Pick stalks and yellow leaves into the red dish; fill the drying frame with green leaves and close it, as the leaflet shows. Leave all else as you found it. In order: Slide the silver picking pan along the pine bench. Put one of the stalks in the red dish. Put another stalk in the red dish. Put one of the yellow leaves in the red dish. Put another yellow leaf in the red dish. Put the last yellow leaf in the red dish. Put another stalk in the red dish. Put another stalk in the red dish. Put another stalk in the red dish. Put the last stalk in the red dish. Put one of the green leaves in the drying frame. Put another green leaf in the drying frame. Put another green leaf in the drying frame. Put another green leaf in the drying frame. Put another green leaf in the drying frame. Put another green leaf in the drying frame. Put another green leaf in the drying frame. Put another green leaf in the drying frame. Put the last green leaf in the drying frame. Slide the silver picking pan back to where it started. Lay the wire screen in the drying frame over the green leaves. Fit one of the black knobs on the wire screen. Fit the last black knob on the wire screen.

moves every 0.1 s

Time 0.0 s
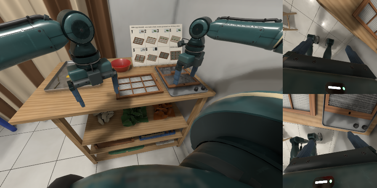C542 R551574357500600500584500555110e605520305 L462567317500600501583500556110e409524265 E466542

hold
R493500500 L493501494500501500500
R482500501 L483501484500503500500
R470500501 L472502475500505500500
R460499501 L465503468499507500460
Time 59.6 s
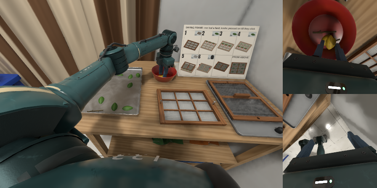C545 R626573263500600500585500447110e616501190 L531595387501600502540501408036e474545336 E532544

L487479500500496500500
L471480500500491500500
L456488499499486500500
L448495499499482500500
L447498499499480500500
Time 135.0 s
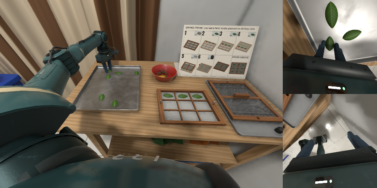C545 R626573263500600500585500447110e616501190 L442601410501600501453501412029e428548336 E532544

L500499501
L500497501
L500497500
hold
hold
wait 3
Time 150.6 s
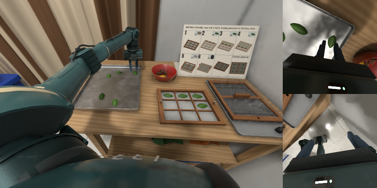C545 R626572263500600500585500447110e616501190 L486596404500600500599500514031e447548339 E532544

hold
hold
hold
hold
L502505500499514500500
L505510501499526500500
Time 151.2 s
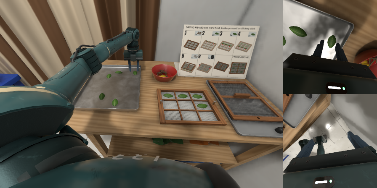C545 R626572263500600500585500447110e616501190 L487597404500600500600500500038e448548339 E532544

L504511501500520500500
L502509500501508500500
L499507500
L500505500
L500503500
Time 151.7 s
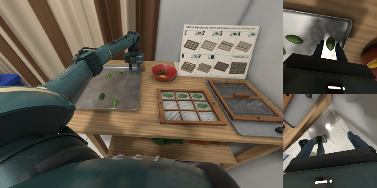C545 R626572263500600500585500447110e616501190 L487601404500600500599500488038e449550339 E532544

hold
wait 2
L501502500499500500490
hold
L500502500500500500500
hold
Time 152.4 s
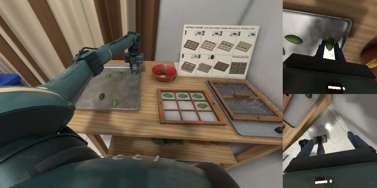C545 R626572263500600500585500447110e616501190 L488601404500600500599500488029e449550339 E532544

hold
L499499500
L499496500
hold
L500498500
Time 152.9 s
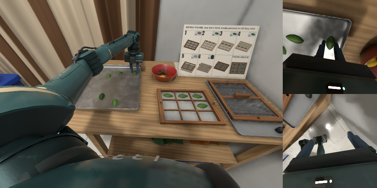C545 R626572263500600500585500447110e616501190 L487600404500600500599500488028e449549339 E532544

hold
hold
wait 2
L501500501500480500512
L501501502500463500500
L501504501500472500500
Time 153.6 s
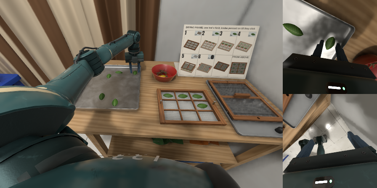C545 R626572263500600500585500447110e616501190 L488600404500600500598500520040e450549339 E532544

L500506500500489500500
L500504500
hold
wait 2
L500502500500500500488
hold
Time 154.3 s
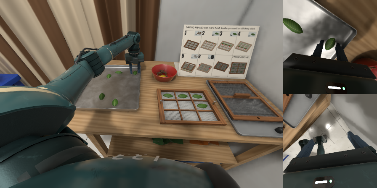C545 R626572263500600500585500447110e616501190 L488601404500600500597500525039e450550339 E532544

L500502500500501500500
hold
hold
L500500501
L500497501
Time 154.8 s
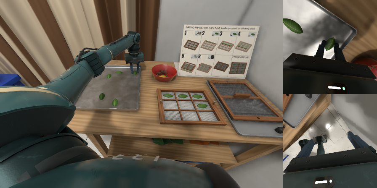C545 R626572263500600500585500447110e616501190 L488601404500600500597500524028e450550339 E532544

L500497500
hold
hold
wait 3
L501500500500519500512
L501500500500535500500
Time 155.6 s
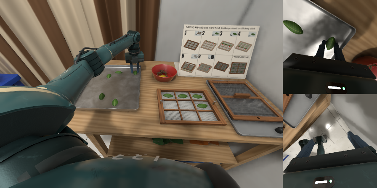C545 R626572263500600500585500447110e616501190 L488600404500600500599500513030e450550339 E532544

L501503500500526500500
L500505500500510500500
L500505500
hold
hold
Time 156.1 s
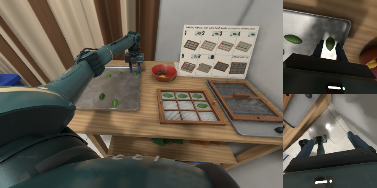C545 R626572263500600500585500447110e616501190 L488601404500600500599500489040e450550339 E532544

L500502500500499500488
hold
hold
L500502501500500500500
hold
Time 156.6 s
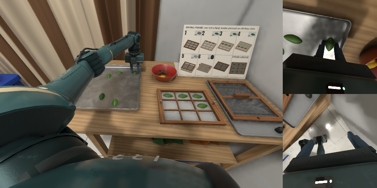C545 R626572263500600500585500447110e616501190 L488601404500600500599500489029e450550339 E532544

L500499501
L500496500
hold
hold
L500499500
hold
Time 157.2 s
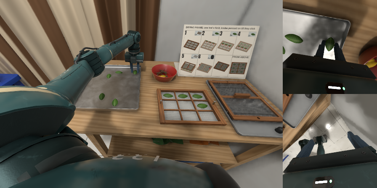C545 R626572263500600500585500447110e616501190 L488600404500600500599500490029e450550339 E532544

hold
hold
L501487499500502500495
L505473495500505500500
L516470483500510500500
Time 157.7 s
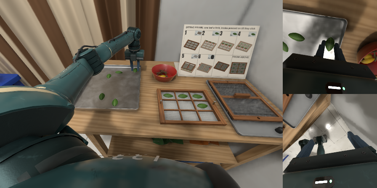C545 R626572263500600500585500447110e616501190 L489594403500600500599500486028e450548339 E532544

L526477470500515500500
L532487463499519500500e492500499
L535495460499522500500
L537499459499524500500
L537501458499526500500
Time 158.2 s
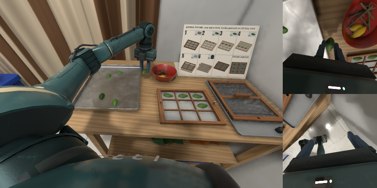C545 R626572263500600500585500447110e616501190 L506587384500600500588500452028e447548339 E532544

L536500459499528500500
L536500459499529500500
L536501460499528500500
L537501459500528500500e519501499
L536500459500528500500e522498499
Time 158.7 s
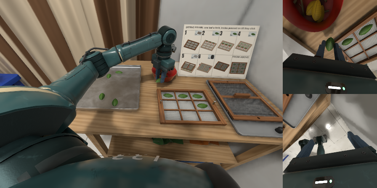C545 R626572263500600500585500447110e616501190 L523587365500600500556500417028e456550339 E532544

L536499459500527500500e525493499
L535500460499525500500e526491498
L536500460499524500500e529493496
L536502460500521500500
L533505463500518499500
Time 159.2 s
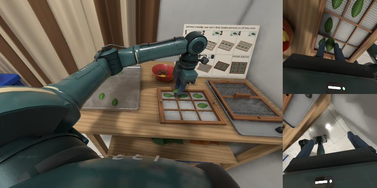C545 R626572263500600500585500447110e616501190 L545587340499600500508500400028e471547337 E532544

L526511471500513499500
L517515481500508500500
L508510491
L502503497
L500500500
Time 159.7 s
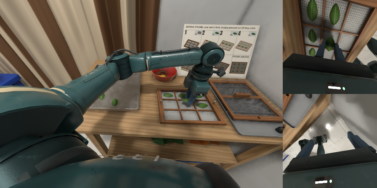C545 R626572263500600500585500447110e615500190 L553591331500600500494500400028e479549335 E532544

hold
L500502501
L500508501
L501515502
L501515501
